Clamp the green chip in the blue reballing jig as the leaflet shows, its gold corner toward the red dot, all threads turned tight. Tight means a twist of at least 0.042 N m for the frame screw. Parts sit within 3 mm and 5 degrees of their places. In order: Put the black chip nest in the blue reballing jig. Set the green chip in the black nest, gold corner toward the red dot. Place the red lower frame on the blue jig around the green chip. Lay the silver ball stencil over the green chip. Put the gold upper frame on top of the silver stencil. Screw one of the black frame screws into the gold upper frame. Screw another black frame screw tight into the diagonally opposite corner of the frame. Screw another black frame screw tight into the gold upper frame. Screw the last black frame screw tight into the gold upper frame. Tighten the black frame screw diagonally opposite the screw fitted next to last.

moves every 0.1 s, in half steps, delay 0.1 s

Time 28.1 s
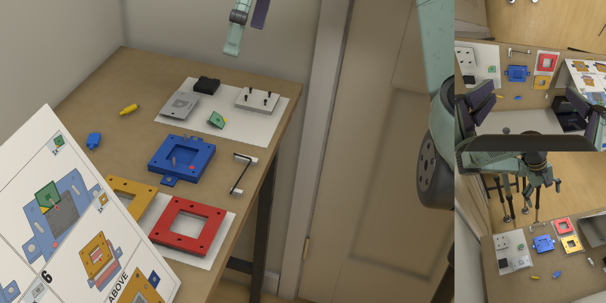C540 R506582411480597488480484403120e585569456

hold
B500503500
B500511500
B500521500
B500528500
B500529500
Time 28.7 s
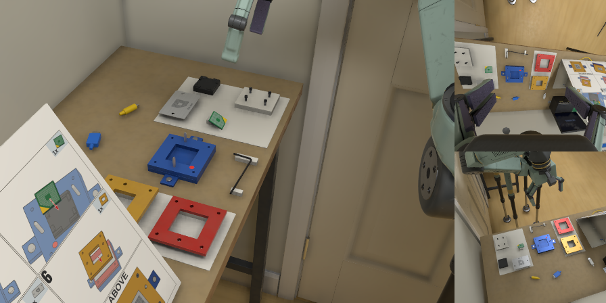C540 R505582404480597488480484403120e584569449

B500524500
B500514500
hold
hold
hold
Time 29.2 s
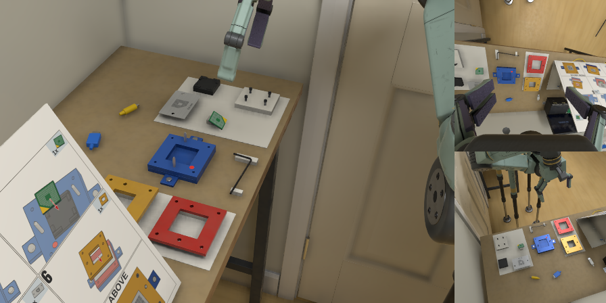C540 R504582397480597488480484403120e583569443

hold
hold
hold
R499512520503508508500
R498524544507516517500
R498538571514526525500
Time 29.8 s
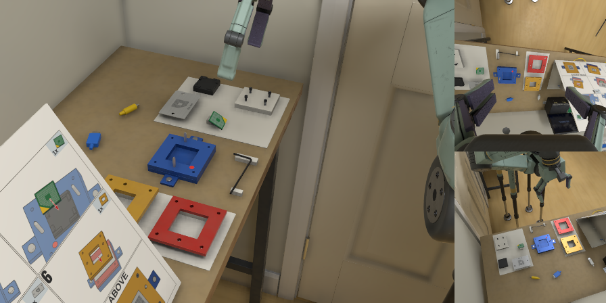C540 R504583399477597490477485404120e588572444

R497548586520534532500
R497554595523538534500
R497554599525540535500
R497554599526538533500
R496556601530540533500
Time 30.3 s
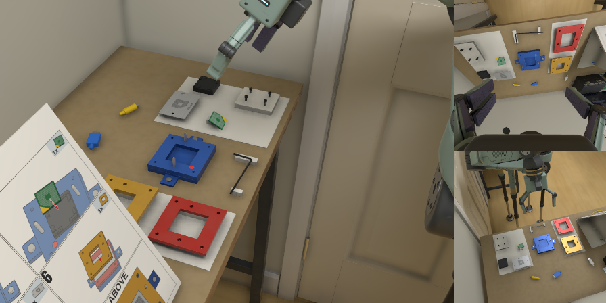C540 R503594420454588514455491411120e605582444

R497556604534540530500
R499552600533540528500
R500550594532538525500
R498546584529528519460
R493536564510492503460
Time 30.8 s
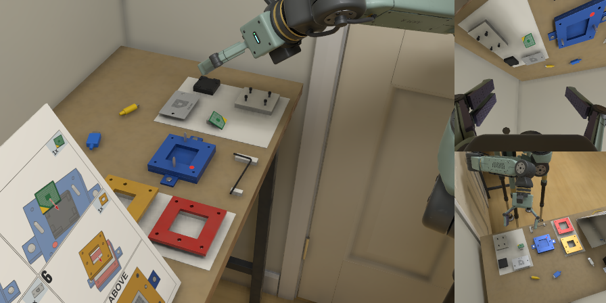C540 R503608445446566553429498430120e618594441

R488528547491454487460
R484522537483430476460
R483520534483424471460e483546512
R481520533486424470460e451532527
R483522534489424468466e434510534
